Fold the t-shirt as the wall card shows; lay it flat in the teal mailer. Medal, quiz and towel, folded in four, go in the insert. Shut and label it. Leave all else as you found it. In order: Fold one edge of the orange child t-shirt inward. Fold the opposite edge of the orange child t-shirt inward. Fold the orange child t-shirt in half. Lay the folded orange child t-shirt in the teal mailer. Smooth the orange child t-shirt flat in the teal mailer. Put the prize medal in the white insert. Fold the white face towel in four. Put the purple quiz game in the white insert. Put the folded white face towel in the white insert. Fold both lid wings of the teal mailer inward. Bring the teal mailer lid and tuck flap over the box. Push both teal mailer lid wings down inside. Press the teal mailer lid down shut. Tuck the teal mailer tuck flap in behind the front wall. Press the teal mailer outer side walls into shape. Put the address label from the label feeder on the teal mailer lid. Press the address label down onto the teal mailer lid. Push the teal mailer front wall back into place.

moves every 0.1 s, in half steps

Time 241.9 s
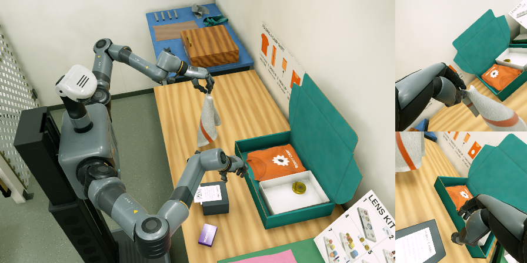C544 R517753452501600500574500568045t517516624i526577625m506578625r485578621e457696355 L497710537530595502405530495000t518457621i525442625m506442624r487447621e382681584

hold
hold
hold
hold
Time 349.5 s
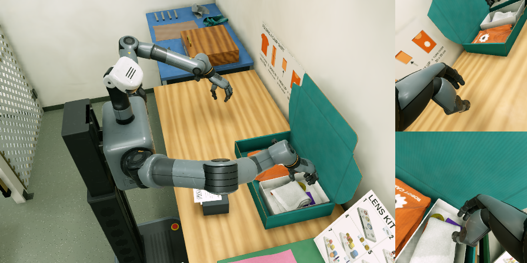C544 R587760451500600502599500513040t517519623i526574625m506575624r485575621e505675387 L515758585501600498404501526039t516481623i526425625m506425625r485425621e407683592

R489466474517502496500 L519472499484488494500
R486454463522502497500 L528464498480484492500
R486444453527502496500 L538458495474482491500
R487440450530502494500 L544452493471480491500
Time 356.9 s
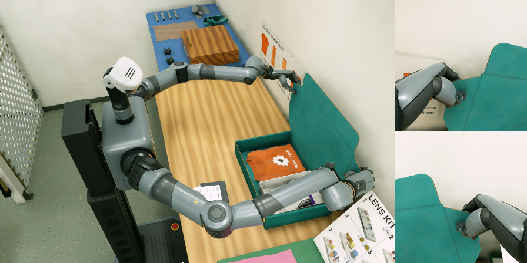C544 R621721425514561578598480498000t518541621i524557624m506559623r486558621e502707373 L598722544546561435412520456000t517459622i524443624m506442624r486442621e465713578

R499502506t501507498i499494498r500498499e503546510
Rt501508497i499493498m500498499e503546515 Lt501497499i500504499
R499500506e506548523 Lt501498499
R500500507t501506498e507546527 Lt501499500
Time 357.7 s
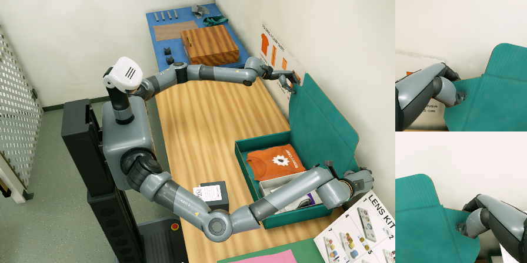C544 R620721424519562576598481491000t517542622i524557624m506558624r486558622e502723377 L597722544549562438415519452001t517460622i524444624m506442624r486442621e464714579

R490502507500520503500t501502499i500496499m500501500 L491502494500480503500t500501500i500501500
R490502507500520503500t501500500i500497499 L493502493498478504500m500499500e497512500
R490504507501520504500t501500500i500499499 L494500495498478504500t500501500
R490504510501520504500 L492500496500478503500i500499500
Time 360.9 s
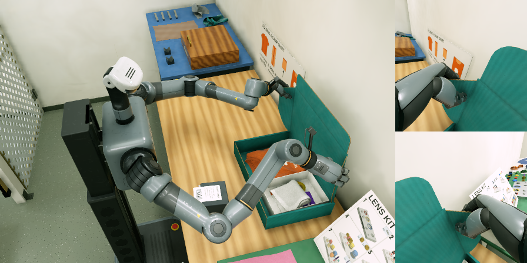C544 R611721428564564542555500416002t518541622i524557624m506561625r486567622e500735383 L589722537576564490486501401004t517462623i524445624m506440625r485431622e477722563

R496500518505514504500i500501500r500497499 L498500487493486500500t501496499
R496500518505514504500t499498501i500499500r500498499 L498500487493486500500t501497499m500504498r500503499
R494500519505512504500t499501500i500497500m500496499 L498500487493486500500t501498500i500499501
R494500516505512504500t499496501i500500501r501493500 L498500484493486500500i500500501r501505499
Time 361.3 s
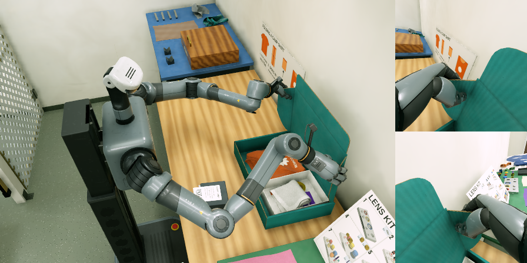C544 R610721429567564537545504411004t517540623i524558625m506563626r485569622e502735387 L589722536577564495497496400003t517461623i524444624m506439625r485430622e479722559

R496502518507512503500i500500499m500494499r501491500 L498500484493486500500t501497499i500501500m500505498
R496502518504508502500r501490499 L500500486493490500500t501499500i500500499r500502499
R498500514501504502500i500500499m500493498r501488497 Lt500501500m500505498r500502499
R499500513r501487497 Lt500502500i500499500
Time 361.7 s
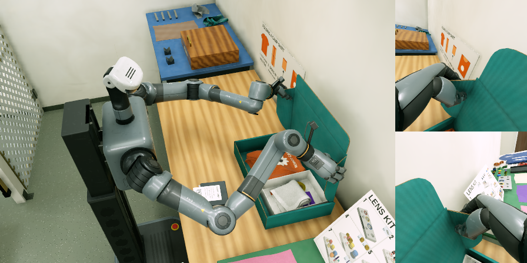C544 R610722430569564534539506408007t517536623i525559624m506560625r486562622e504735390 L588722534577564498503493400003t517461622i524443624m506439625r485431621e481722556

R499500513503498500500m500494498r501488497 Lt500501500i500501500m500504499r500501500
Rm500495498r501490497 Lt500497499i500503499m500505498
Lt501494498i500504499m500506498r500502499
R500500500500500500500 L500500500500500500500
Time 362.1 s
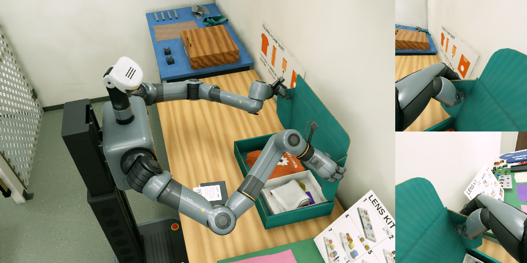C544 R610722431568564535540507408006t517536624i525559624m506557624r487556621e504735390 L589722534577564498503493400001t517459622i524444624m506438625r485430621e481722555

Rr500495497
Rm500498499 Lr500501500
Rm500499500r500497498 Lt501496499
R497498507m500501500r500498498
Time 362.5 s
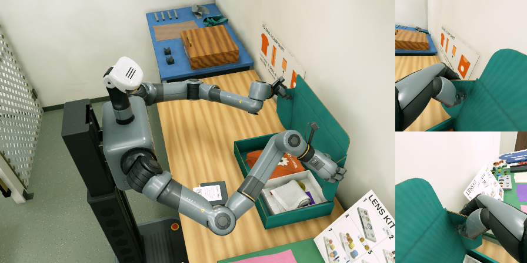C544 R610722430569564534539507408005t517536624i525559624m506556624r487556620e504735390 L589722535577564498503494400001t517459622i524445624m506439625r485430621e481722556

Lt501497499
Rr500498498
Lt501498499i500501499m500505498
Rm500501500r500497499 Lt501498500i500501500
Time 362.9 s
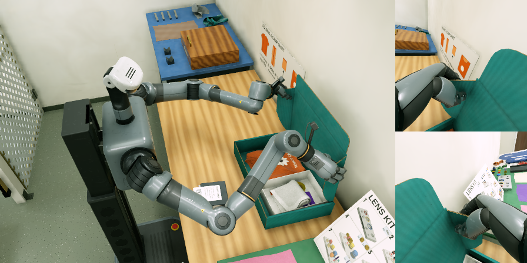C544 R610722430569564534539507408006t517536624i525559624m506557624r486558620e504735390 L589722535577564498503494400002t517460622i524444624m506439625r485430621e481722556

Rr500497499
Rt500497500i500502500m500504500r500500499 Lt500499500i500501500m500502499r500501500
Rr500501499 Lt500500499i500500499m500501500r500501500
Lt500501500i500499500m500499500r500499500
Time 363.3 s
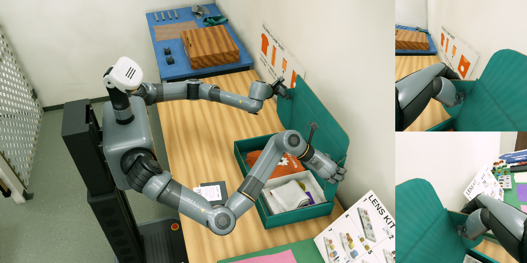C544 R610722430569564534539507408011t517533624i525560624m506561624r486562620e504735390 L589722535577564498503494400003t516460622i524444624m506438626r485429622e481722556

Rm500501501 Lt500502500i500498500m500499500r500499500
Rt500496500i500504500m500504500r500502500 Lt500501500i500499500m500500499
Rm500503500 Lt500501500i500499500
Lt500504500i500496500m500497499r500497499
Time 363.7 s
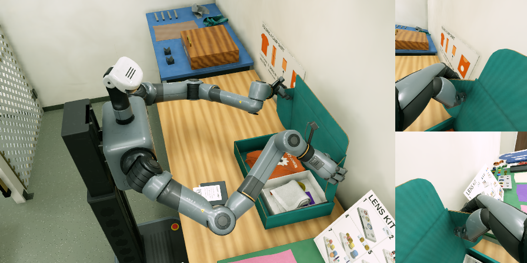C544 R610722430569564534539507408018t517530624i525564624m506564624r486566621e504735390 L589722535577564498503493400006t516462622i524442624m506436625r485426622e481722556

Rr500499499 Lm500496500
R500500503 Lr500497499
hold
Rt500496500i500504500m500504500r500501500 Lt500506501i500495501m500497500r500496500
Lt500508501i501494501m500497499r500498500
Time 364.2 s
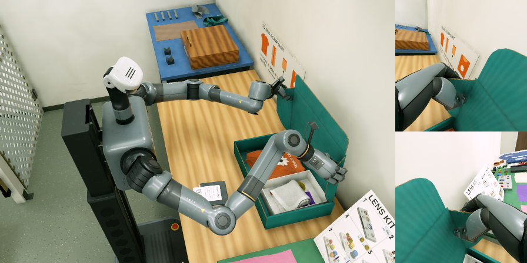C544 R610722430568564535540507408020t517528624i525565624m506565624r486568621e504735390 L589722534577564498502493400016t516466622i525438624m506431625r485422621e481722556

Lr500500501
Lt500505501i500497500m500500499r500503500
Rt500496500i500504500m500504500r500502499 Lt500506501i500495500m500498499r500499500
Lr500499500
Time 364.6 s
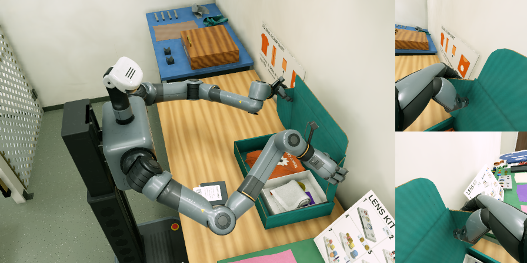C544 R610722430568564535540507409028t517525624i526569624m506569624r485571621e504735390 L589722534577564498502493400028t516474624i525432625m506428624r485422621e481722556

Rr500502500
Lr500501500
Rt500496500i500503500m500504500r500503500 Lt501505500i500496500m500497501r500498500
Lr500499500
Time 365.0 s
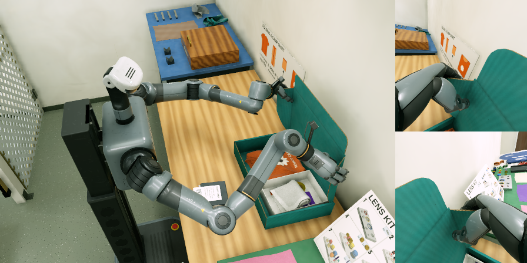C544 R610722431568564535540507409035t517521624i526572624m506573624r485575621e504735390 L589722534577564498503493400036t517478624i526428625m506425624r485421621e481722556

Lt500503500m500497501r500501500
Lm500499500r500503500
Lr500504500
Lm500501500
Rr500498500 Lr500504500
Lm500502500
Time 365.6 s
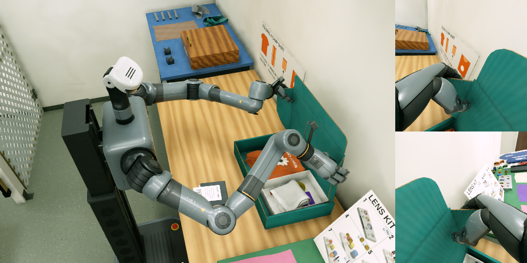C544 R610722431568564535540507409040t517518623i526574624m506575624r485577621e504735390 L589722535577564498503493400041t517481624i526425625m506423625r485423621e481722556

Rr500497500
Lm500502500r500503499
Lr500504499
Rr500497500
hold
R497500500t500502500r500499500 L498498497t500497500i500502500m500501500r500501500
R496500501502502499500t501507499i500497500m500498500 L495500493499498498500t501493499i500504500m500502500
R494502502503502498500t501515497i499493499m500496499r500498500 L494500492498498497500t501487498i499507499m500504499r500502500
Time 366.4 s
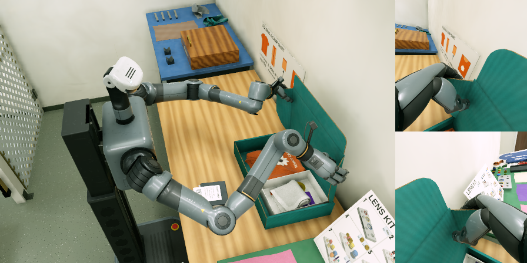C544 R609722431569564534539507408034t517523623i526573624m506574624r485577621e504735390 L588722534577563498503493400034t517477623i526428625m506425625r485423621e481723556

R492502503505500497500t502523494i499488497m500493498r500496499 L496500491497500495500t501482496i499510498m500505499
R492502503506500498500t501519495i499489498m500493499r500496499 L496502491t501489497i500506498
R492502503504502499500i499492499m500494499 L496502491498498497500t499508502i500497501m500502501r501507500
R493502505503502498500t500498502i500499501m500497501r500498500 L496502491498498497500t499509503i500496502m500499501r500501500
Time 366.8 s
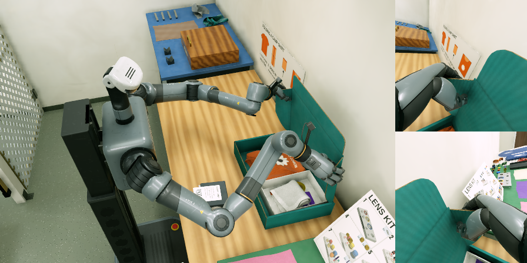C544 R608722431570561536539509408006t518543618i525562623m506568623r485575621e503737389 L587723533579561497504491400023t517470622i525432624m506429625r485424622e480724556

R493502505503502498500t498482505i501507502m500500501r500495501 L496502491496498498500t500503501i500500501m500500499r500502499
R493502505504502499500t499487505i500505502m500502501r500500501 L496502491495498496500t501491498i500506499m500502499r500503499
R493502505504502499500t499490503m500498500r501491500 L496504491t501485496i499509498m500504499r500503499
R493502505505500497500t500498501m500499500r500498499 L496504491498500497500t501485495i499508497m500504499
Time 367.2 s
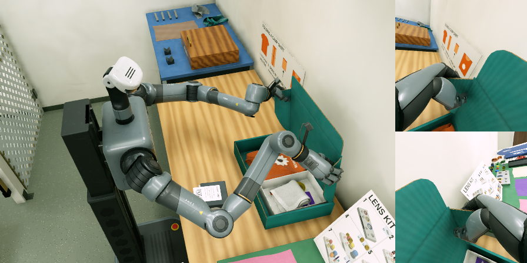C544 R606722431572559536537511408024t517528623i525568625m506570625r485574622e502738389 L586723532581559497504489401011t518461620i525438623m506430624r485422621e480725556

R493504505505500497500t501506499i500496499m500497500r500497499 L496504491498500497500t501486495i499507498m500505499r500504499
R493504505t501514496i499492498m500496499r500496499 L497504490497498495500t501494497i500505498m500504499
R495502506504502499500t502522492i499488496m500492497r500496499 L496502488t501494498i500506498m500504499
R495502506506502498500t502516494 L495502486496500498500t501493497i499508497m500505499r500504500
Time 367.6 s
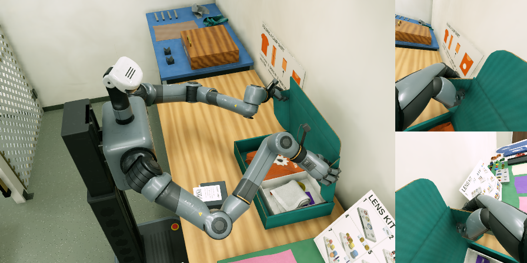C544 R605723431573557537536513408004t518546618i525563624m506568624r485572621e501740389 L585723531582557497505487401001t518453617i525439623m506431623r485422621e479726556

R494502509505500497500t502513494i499488496m500492497r500496499 L497502485495500496500t501490496i499512496m500509498
R493500510t501507497 L498502487m500510498r500505500
Rt501508497i499486496m500491498 Li499513496
R500500500500500500500i499485495r500497500 L500500500500500500500r500505499
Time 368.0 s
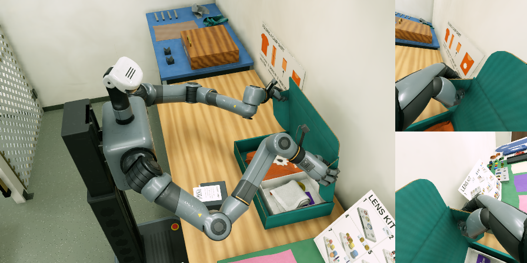C544 R604723431574556537536513408000t519549617i525563624m506567624r485571620e500741388 L584723531583556497506486401000t518452618i525440623m506432624r485424621e479727556

Rt501508497m500490498 Lt502492497
Rt501510495i499486495m500490497 Lt502490496m500509497
Rt502512494r500496499
hold
Lt503489495
Rt502508496i499488496m500492497r500497500 Lt502492496i499509497m500507498r500503500
Rt501503499i499492498m500493498r500498500 L499500498500504500500t501497499i500503499m500502499r500501500
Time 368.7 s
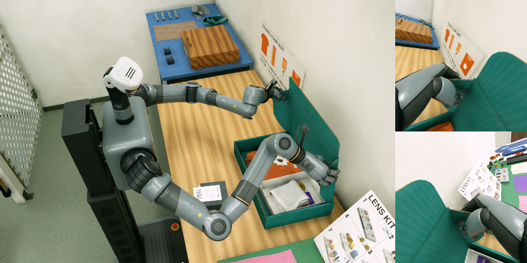C544 R605723431574556537536513408000t518548618i525561624m506566624r485570621e500741388 L584723531583556497506487401000t518453618i525441623m506433624r485424621e479727556

Rt500500501i499494498m500494498 L498502501503510500500t500501500i500499500m500499500r500499500
Rt500498502i500495499m500495499 L497502507504516499500t500501500i500499500m500499500r500499500
Rt500497501i500497499m500497499r500499500 L496504512508520497500i500501500m500501500r500501500
Rt500496501i500499500 L497506517510524497500t500501500i500501500m500501500r500501500
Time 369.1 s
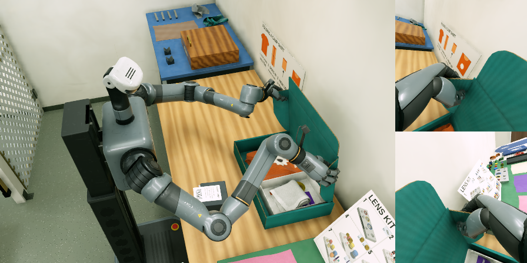C544 R605723430574556537536513408001t518545620i525560624m506565624r485570621e500741388 L584723532583555492497490401003t518454619i525439623m506431624r485422621e475728561

Rt500495501i500501500m500499499 L496506518512526496500t500502500i500498499m500498499r500498500
R502500506t499495502i500500501m500498500 L496504518515526494500t499517503i501489500m500491500r499491500
R501500504 L497502517517526493500t499516504i501494501m500495500r500498500e464496543
Rt499491503i500502501m500497501r501490500 L496500512517526490500t500517503i501492501m500492500r500495500e465494540
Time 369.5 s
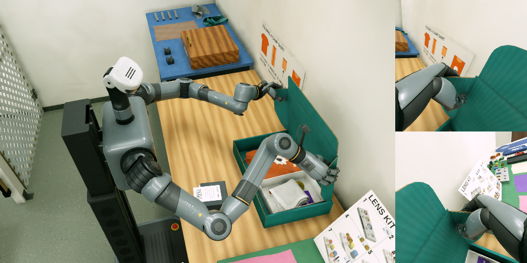C544 R605723431574556537536513408007t517539622i525560625m506564624r485571621e500741388 L583724536582554481475503403022t517467621i525432624m506425624r484417621e468729570

R498500501t500493502m500497500r501489500 L496502508516522488500t500510502i500496501r500498500e467498533
Rm500497500 L496500505511514492500t500510501i501494500m500494500r500496500e479500519
Rt500498500m500499500r501491498 Lr500499500
Rm500501500 L500500500i500497500r500501500
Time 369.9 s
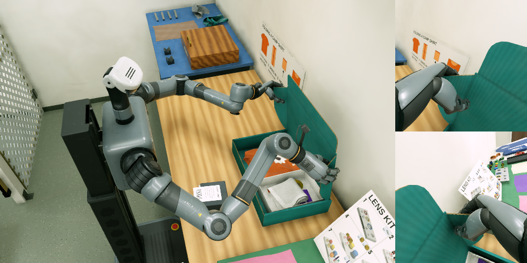C544 R605723431574556537536513408014t517532624i525562625m506561625r486563622e500741388 L582724537582551476465513407041t517480623i526426624m506419624r484414621e463729575

R500500500m500501500 Lt500502500r500503500
Lr500504500
Rr500495498 Lt500501500r500504500
Lm500501500r500504500
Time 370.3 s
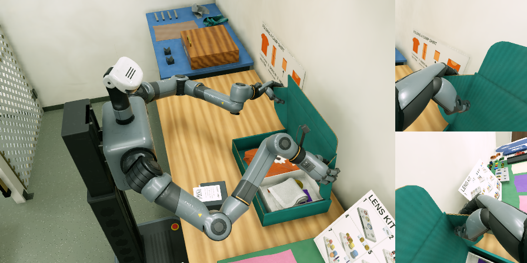C544 R605723431574556537536513408014t517532624i525562625m506562625r486562622e500741388 L582724537582551476465513407044t517481623i526425624m506418624r484418621e463729575

Lm500501501r500505500
Rt500499500m500501500r500497498 Lt500503500i500497500m500500501r500502500
R497498502499498498500i500501500r500498498 L497500502498502501500
R497500502496494498500 L495500503496504501500t500503500m500499500
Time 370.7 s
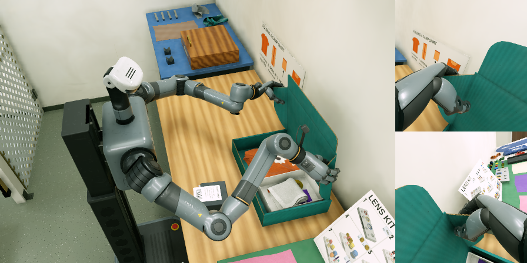C544 R605723431574556537537513408016t517531624i525563625m506563625r486562621e500741388 L582724537582551475464512407047t517483623i526423624m506418625r485422621e463729575

R494500502494490495500t500496500i500504500m500504500r500502499 L493498507492508499500m500499500
R492500503491486491500t500499500i500500499m500501500r500499499 L492500513487510499500t500502500i500498500m500498499r500499500
R491502501492482489500t500495500i500505500m500505500r500504499 L489502515487512499500m500499499
R493502500494480487500t500499500i500501500m500501500r500501499 L489500515486512498500t500502500i500498500r500498500
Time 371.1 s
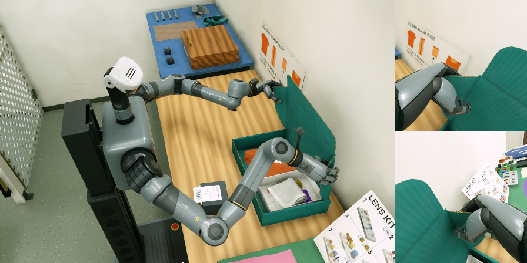C544 R603723432573554542547505412021t517528624i525565625m506565625r486565620e496742383 L581724539580548465458505409051t516486623i526421624m506416624r485421621e458729578

R495504496496478488500t500494500i501506500m500505500r499507500 L490502514487510495500m500502500
R497504495500478490500t500499500i500501500m500501500r500502500 L494504512490504493500t500502500i500498500r500497500
R500506493503480490500t500495500i501505500m500505500r499507500 L497504510494502492500
R503508493507478490500t500499500i500501500m500502500r500503500 L500506507496500491500
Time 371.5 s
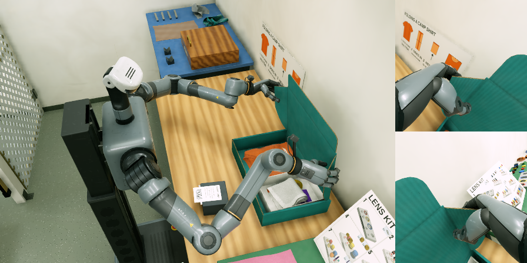C544 R603724431570548553561500420029t517524624i526569625m506569625r485571620e490744377 L579725541581542458454500411053t516487623i527419624m506418624r484418621e453731581

R504508488511478487500t500494500i501505500m500505500r499507500e468508472 L501506509495500489500t500502500i500498500m500499500r500499500
R502508486514480488500t500499500i500502500m500502500r500502501e468508472 L500506507494500487500t500501500i500499500
R501508484515480487500t500495500i500505500m500505500r500505501 L500508507492500486500t500502500i500498500m500498500r500498500
R503508483517482486500t500499500i500501500m500501500r500498501 L500508507492500486500i500499500m500499500r500499500e486520498
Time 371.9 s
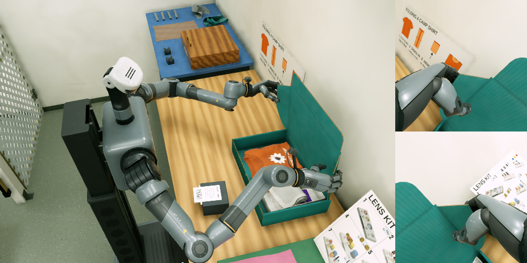C544 R603725429564536568573500431037t517521624i526574625m506574625r485578621e484746372 L580726543584532456454500411055t516489623i527417624m506417624r484417621e451736580

R503508483515486487500t500494500i500505500m500505500r500502500 L497508507494500487500t500502500i500498500m500498500r500498500e487522495
R503508483514490488500t500499500i500501500m500501500r500498500 L497508507494500487500i500499500m500499500r500499500e486532488
R502506486511492492500t500494500i500505500m500505500r500504500 L499506506495500489500t501502500i500499500m500499500r500498500e491532484
R501504492508494494500t500491500i501508500m500508500r499507500 L501504504495500493500e494528485
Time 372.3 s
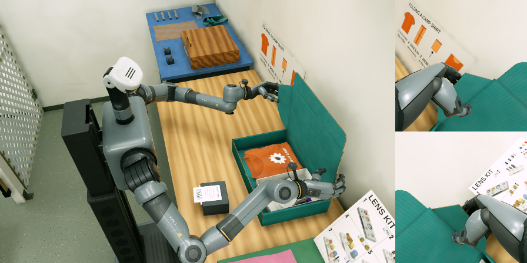C544 R604727426560523577579500438045t516517624i526577625m506578625r485578621e479749370 L579727544586522455454501411059t516491623i527416624m506416624r484416621e448742578

R499502496 L500502503e497518490
hold
hold
R500498500r500501500
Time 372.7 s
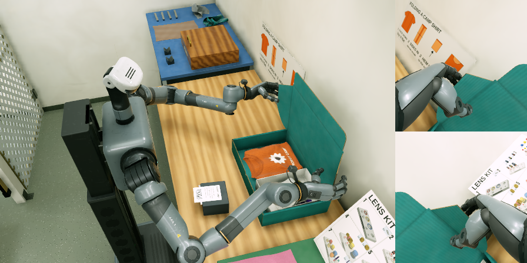C544 R604727425559521578579500439060t516508624i527584625m506585625r484585621e478750370 L579727544587521455454500411060t517492623i527416624m506416624r484415621e447744577

hold
R497500500 L498502497
R492500499 L494502495
R489500498 L491500494
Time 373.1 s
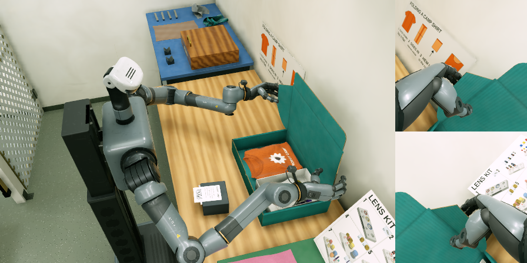C544 R603727425560521578579500439061t516508624i527584625m506585625r484585621e478750370 L579728544587521455453500411060t517492623i527416624m506416624r484415621e447744577

R487500499502500499500 L491498494e495512493
R487500499 L491498494499498498500e496514491
R489500498 L491500494e495510493
R488500501 L493500493r500501499e495510493
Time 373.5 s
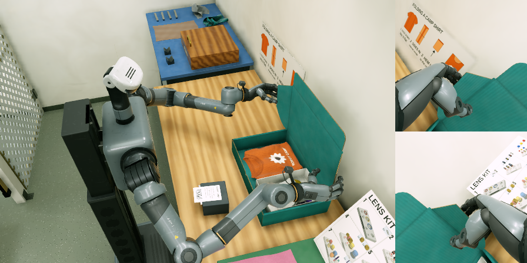C544 R600727425560520578579500439061t516508624i527584625m506585625r484585621e475751369 L577728542587520455454500411060t517492623i527416624m506416624r484414621e446747575

R488500504 L491500491r500502499e495512493
R490500503 L490500493e495512493
R491500504 L490500493
R489500505502500499500 L491500491r500502500
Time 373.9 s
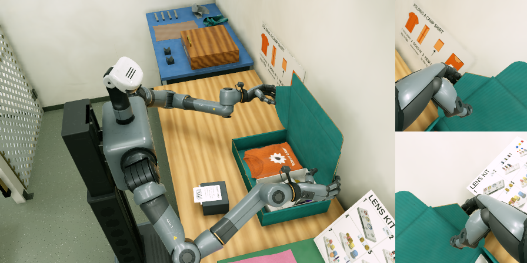C544 R599727426560520578579500439061t516508624i527584625m506585625r484586621e474752369 L575728541587520455454500411060t517492623i527416624m506416624r484414621e445749574

R489500505r500499500 L491500491
R489500505 L491500491
R489500505 L492500489500500497500
R489502505r500498500 L492500489r500503501
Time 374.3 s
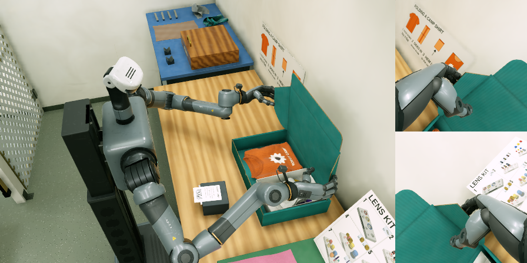C544 R596727427560520578579500439061t516508624i527584625m506585625r484586621e472753369 L573728539587520455454501411060t517492623i527416624m506415624r484414621e444750574

R489502505 L493500490
R489500505 L493500490
R490500507502500499500 L492502489
R490500507m500499499 L492502489
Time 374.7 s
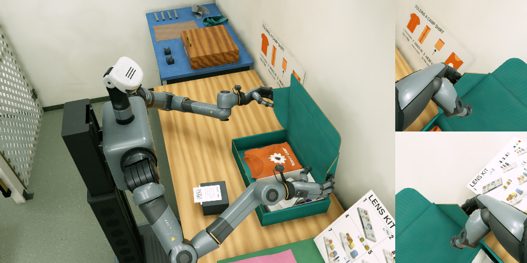C544 R594728428560519578579500439061t516508624i527585625m506586625r484585621e471755370 L572729537587519456455501411060t517492623i527416624m506415624r484415621e444751573

R490500507 L495500489
R490500507 L495500489
R490500507r500498499 L494500487499502498500m500500501r500503499
R491500509 L495500486
